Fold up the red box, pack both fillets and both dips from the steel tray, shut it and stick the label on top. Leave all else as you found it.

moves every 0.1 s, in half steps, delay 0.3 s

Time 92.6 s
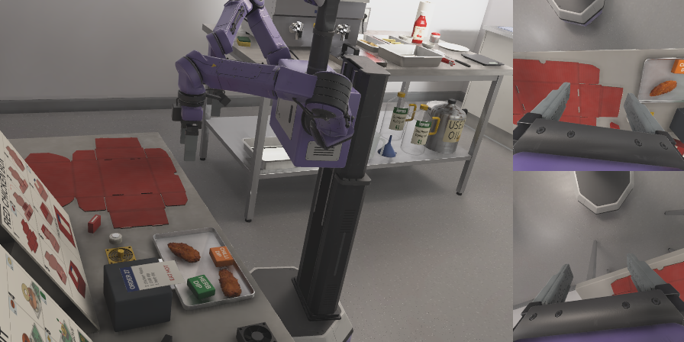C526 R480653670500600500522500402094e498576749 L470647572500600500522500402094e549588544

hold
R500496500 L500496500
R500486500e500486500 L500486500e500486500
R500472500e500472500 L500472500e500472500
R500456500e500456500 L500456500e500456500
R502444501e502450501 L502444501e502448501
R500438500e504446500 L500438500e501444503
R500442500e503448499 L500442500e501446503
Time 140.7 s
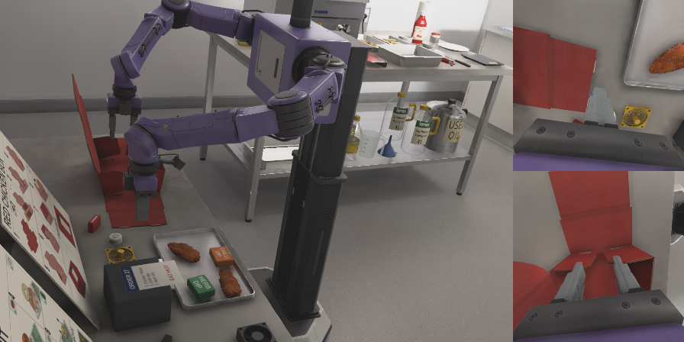C526 R415669629498600499594502534050e437586705 L449680535500600500534500406000e526598527

hold
L487508499
L485510498
hold
L488508498
hold
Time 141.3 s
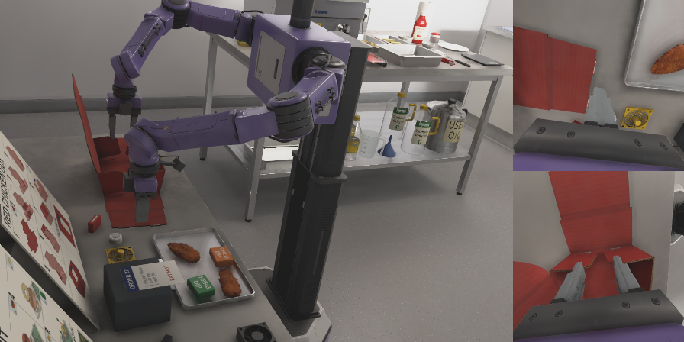C526 R415669629498600499594502534050e437586705 L448680536499600500534500406000e526598528

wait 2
R491540504504500493491 L492506498
R494542503504500493481
R496538503
R500530504502500497495
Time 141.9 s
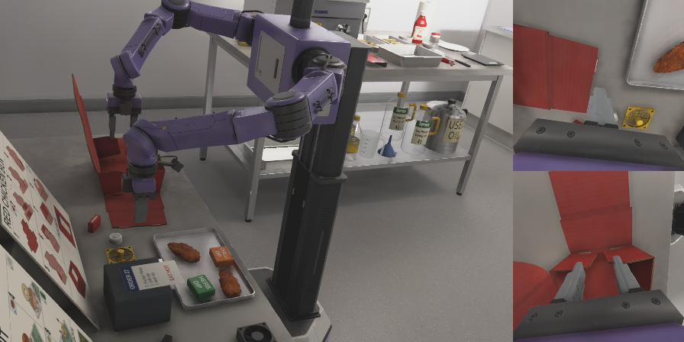C526 R415669629498600499594502535050e437586705 L448681536499600500534500406000e525598528

R500530504
R501526503
hold
hold
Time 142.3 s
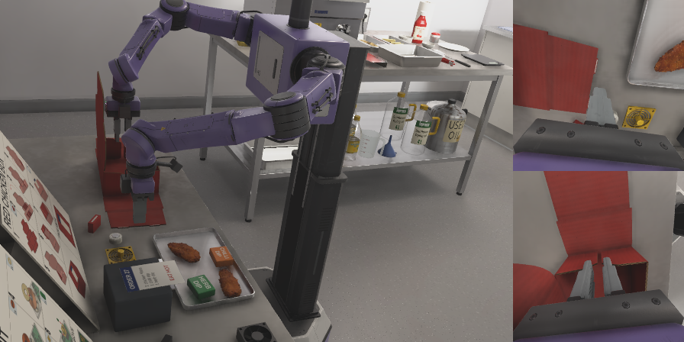C526 R415671630500600500594501535018e437587705 L447681535500600500534500406000e526598528

L492524498497502498500
L489542496493504496500
L489548499
L492536502
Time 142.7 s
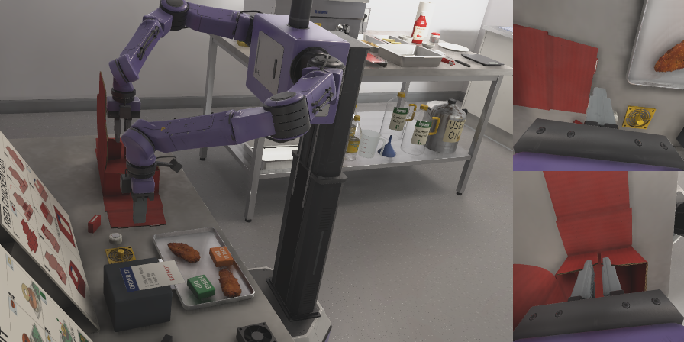C526 R415671630500600500594501535018e437587705 L447681535500600500534500406000e525598528

L493520508
L492510510
L493510512
L492508514
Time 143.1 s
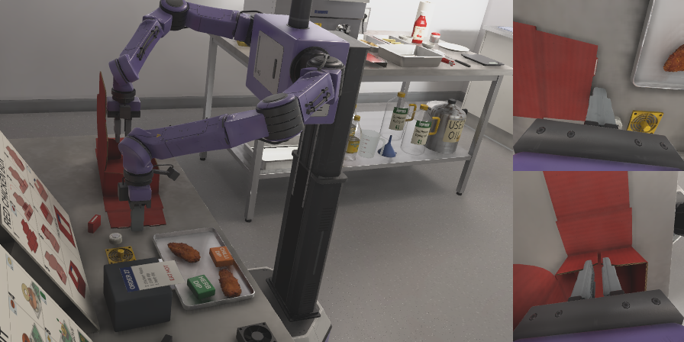C526 R415671630500600500594501534018e437587705 L446687535501600497533497406000e522600530

L492508514
hold
L493502508
L493494508
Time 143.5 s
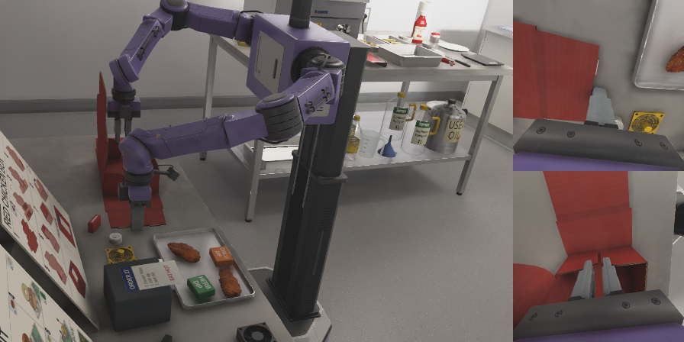C526 R415671630499600500594501534018e437587705 L446687536501600496533496406000e521600530

L492480509e504496497
L492462514e509492496
L489452524
L485450531
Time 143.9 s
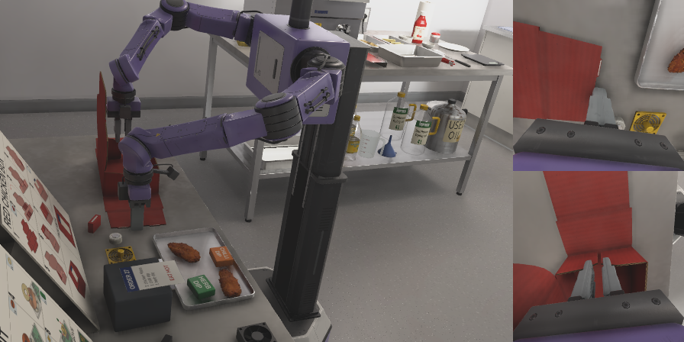C526 R415671630499600500594501534018e437587705 L446687537502600496533496406000e521600530

L483456534
L486470529
L497502496506500501500
L510536462510500503500
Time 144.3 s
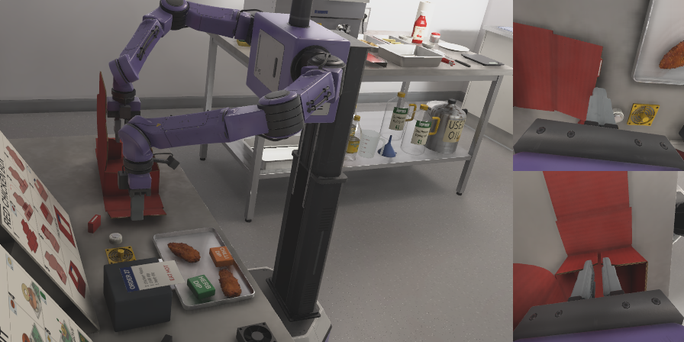C526 R415671629499600500594501534018e437586705 L445679539502600496533495406000e522597529

L512566454
L507576472e504534500
L497560496
L492532510
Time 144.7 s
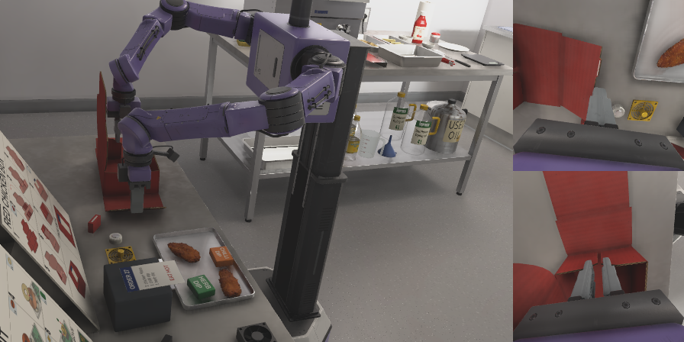C526 R415671630500600499594501534018e437586705 L446679537501600499533499406000e524598529

L489508515
L489506516503500502500
L489496515516502504500
L490484513531502510500
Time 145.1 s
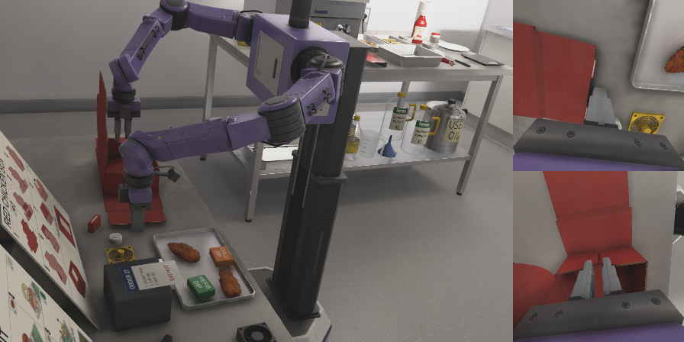C526 R415671630499600499594501534018e437587705 L446688535500600500533500406000e523601529

L490472513542500514500
L489464519546500516500
L486462529544500515500
L483464539542500514500e519516495
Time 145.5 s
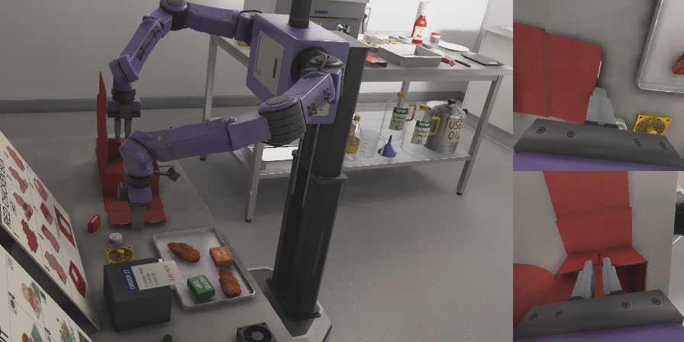C526 R415671629499600500594501534018e437587705 L446686537497599511532511406000e526601528

L479476550539500513500
L476494560534500510500
L475514557524500506500
L480524548516500504500
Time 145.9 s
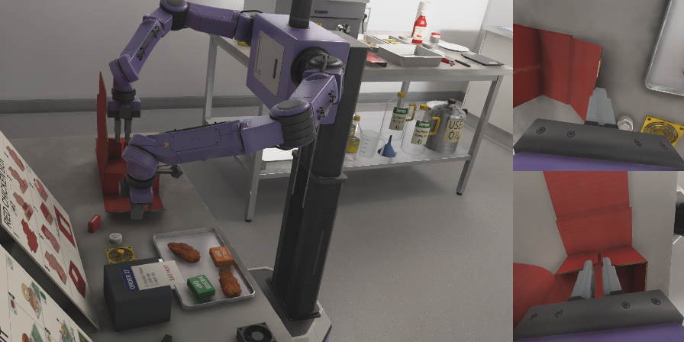C526 R415671630499600500594501534018e437587705 L444679542487592537530539413000e530603527

L484516537510500503500
R496502500500500500500 L495504502500500500510
L495504502500500500505
hold
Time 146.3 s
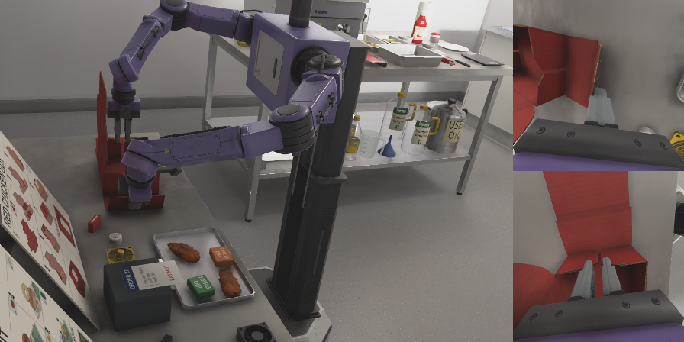C526 R415671630499600500594501534018e437587705 L442678548484587547528550418000e530605527

hold
hold
R498516503 L500498504514500503500
R497522505 L501494507527500508500
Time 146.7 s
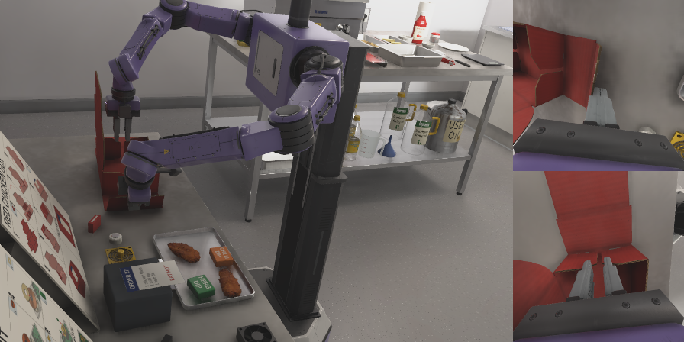C526 R415671629499600499594501534021e437586705 L441679548484587547528550418000e530605527

R498526508 L499494511537500512500
R498528508 L495498513539500513500
L493510517529502509500
L491518520
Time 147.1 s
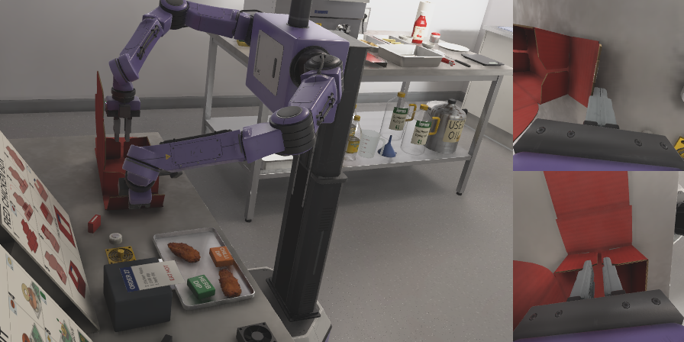C526 R415671630499600499594502534019e437586705 L442678549480579558526561425000e531607527

L488522521497500498500
L489520519483500493500
L489506519472500489500
L489488524466500488500
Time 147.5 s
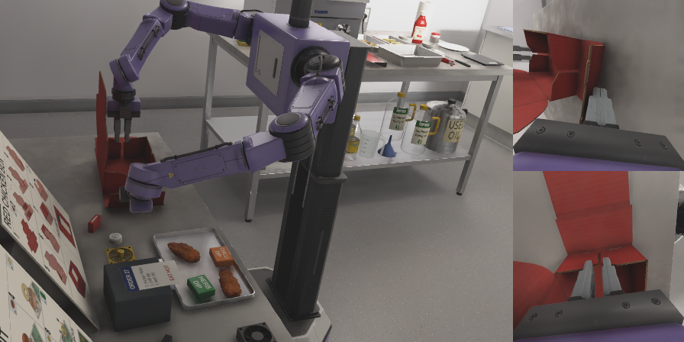C526 R415671630499600499594502534018e437586705 L441679551477570568523571434000e530610528

L485468531461500487500e486462497
L485456535463500488514e482462499
L483452539469502490500
L483454539477502492529
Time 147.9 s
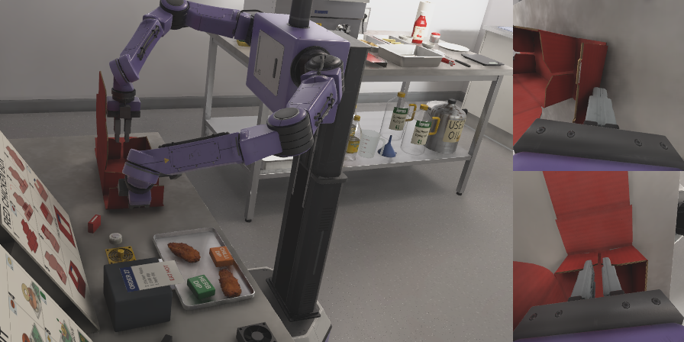C526 R415671630499600499594502534018e437586705 L440679554481581555527558423000e529607528

L482462545483502493500
L480472548487500495518
L478484556487500495500
L476494560489500496514
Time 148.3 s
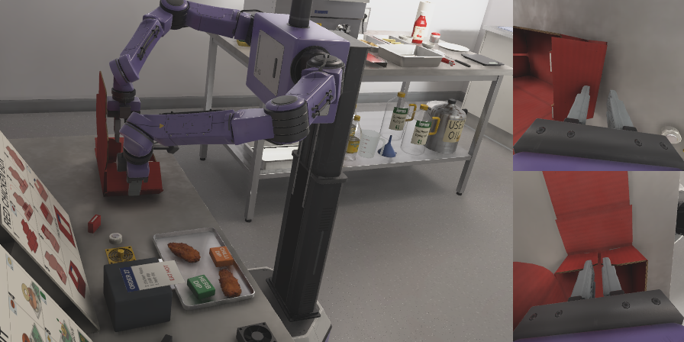C526 R415671630499600499594502534018e437586705 L438670561487591539530541414032e525599528

L474510563489500496500e458498522
L475520562489500496500e453506527
L482520545
hold
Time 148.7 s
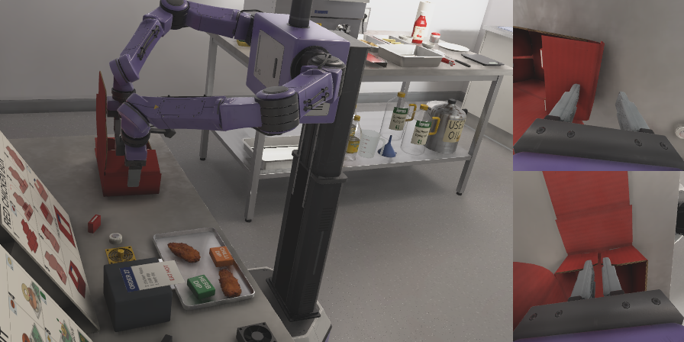C526 R415671630498600499594502534018e437586705 L434667571489594532531534411064e518596531

hold
hold
hold
R499526506502500497507 L494502510491498504490
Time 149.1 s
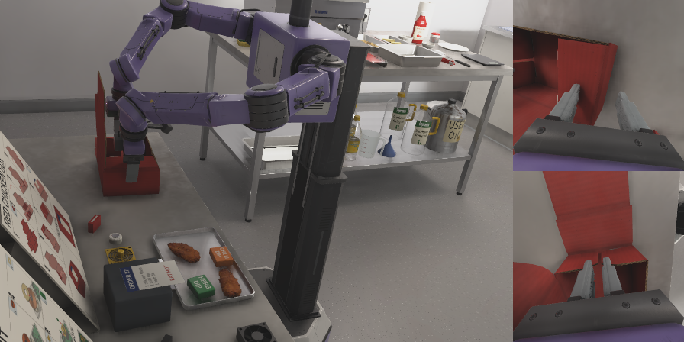C526 R415671630498600499594502534018e437586705 L432669577490595529531531410064e514597534

L492500518483494509485
L491504525472492517500
L491510520466492520500
L489518515461494521500
L488524505457496520496
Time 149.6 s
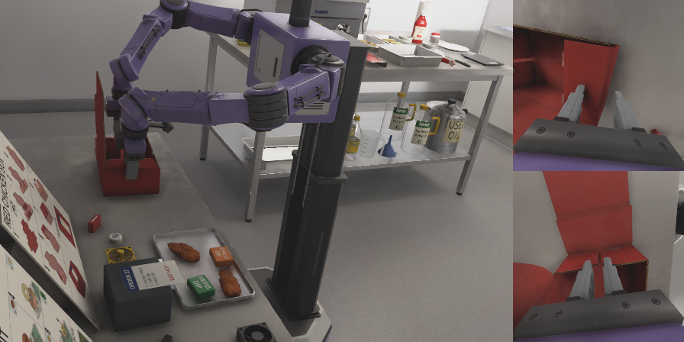C526 R415671630499600498594502534021e437586705 L432669579486596523532527409048e513595534

L489528496457498520500e473492519
L487528490458498522493e477498517
Re499512497 L485528485460500523500e480506516
L485524482460502526491e481510514
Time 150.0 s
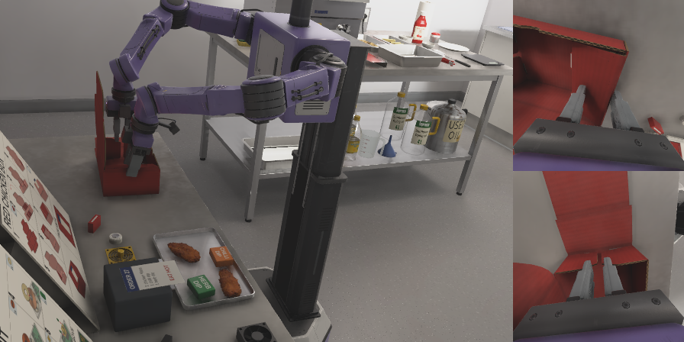C526 R415671630499600498594502534021e437586705 L431671581473596500533509406045e510591537

L486526481463504525490e480514516
L485530482463504525490e481516514
Re499514497 L483524481466506524500e482518515
L485526482467506523500
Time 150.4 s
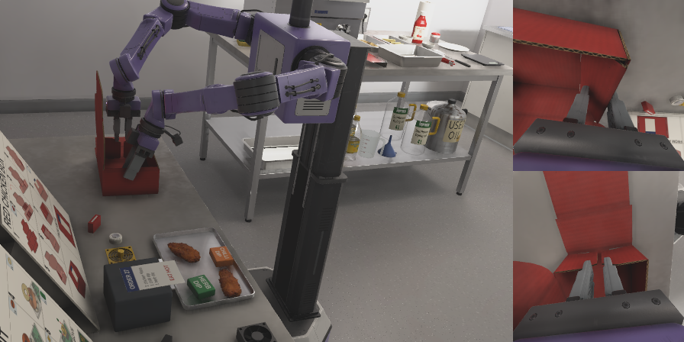C526 R415671630498600498594502534021e437586706 L430674579459588476533490406032e506592539

L487532482478504515500
L492536482
L494536485496498500510
L495532488497498498503
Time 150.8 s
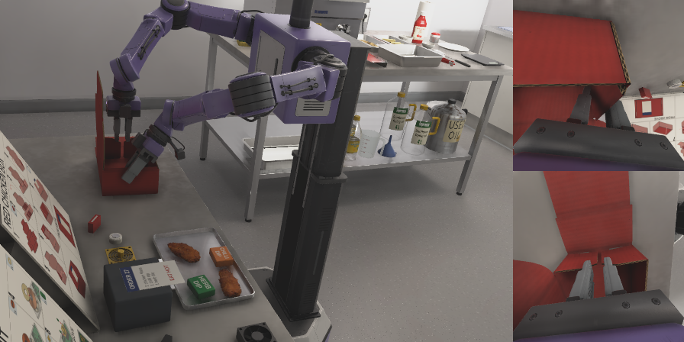C526 R415671630498600498594502534021e437586706 L429676577445574462531476408028e504594541

L496526491
L494520490
L494522490
L494522490
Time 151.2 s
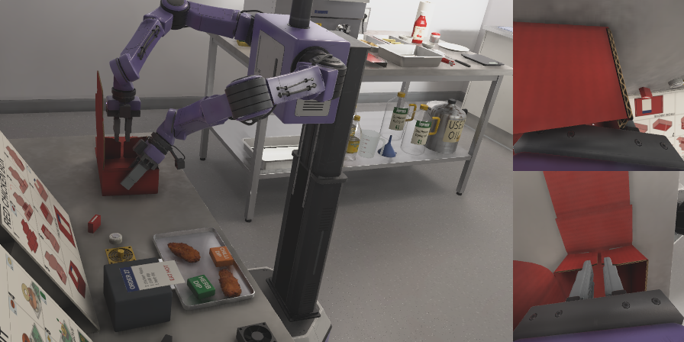C526 R415671630499600498594502534021e437586706 L428679575443572461531475408030e504596541

L494522490
L494520490499498502497
L494520490499498502508
hold
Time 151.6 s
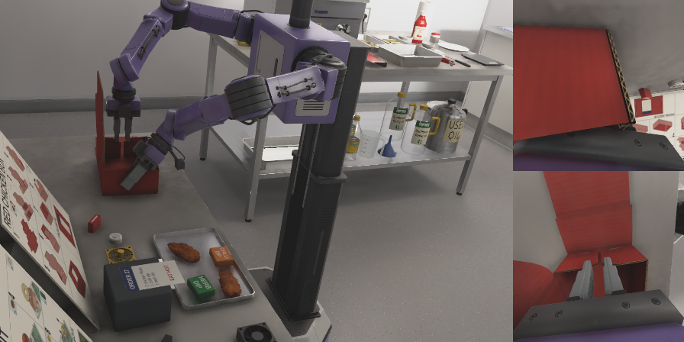C526 R415671630499600498594502534021e437586706 L429680575444573460531474409031e503596542

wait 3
L494516490
L493514487498500503490
hold
hold
L494514490496500503490
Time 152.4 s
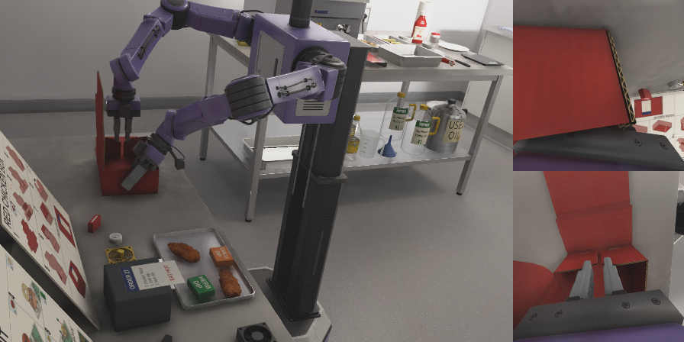C526 R415671630499600498594502534021e437586706 L429680575445573460532474409030e503596542

L493514492496500503490
L494514490496500503490
hold
hold
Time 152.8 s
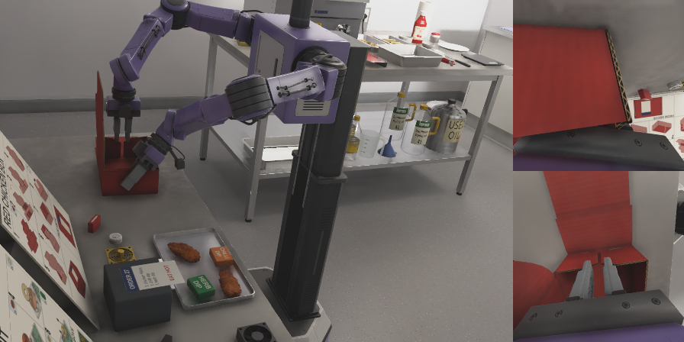C526 R415671630499600498594502534021e437586706 L429680575445573461532475409025e504596541

hold
L494520490
L494526490
L494528490
L494532490
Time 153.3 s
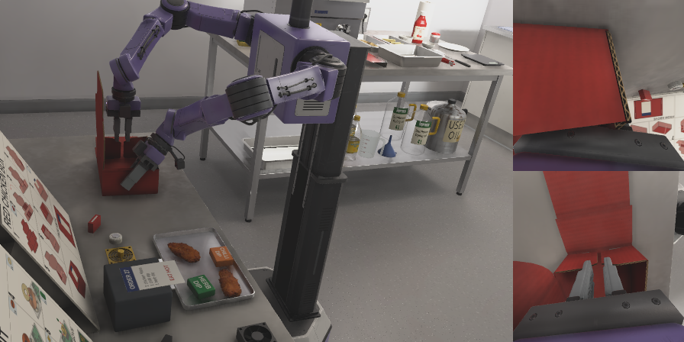C526 R415671630499600498594502534021e437586706 L429680575444574461532476408024e504596541

hold
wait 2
L494532490495500502508
hold
hold
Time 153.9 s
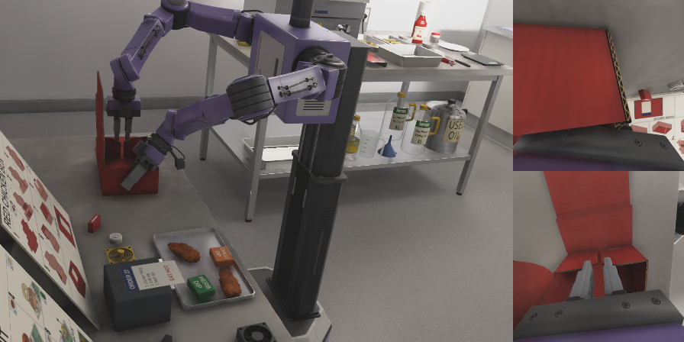C526 R415671630498600498594502534021e437586706 L429680575444574461532476408024e504596541

hold
L492530489496500503510
hold
hold
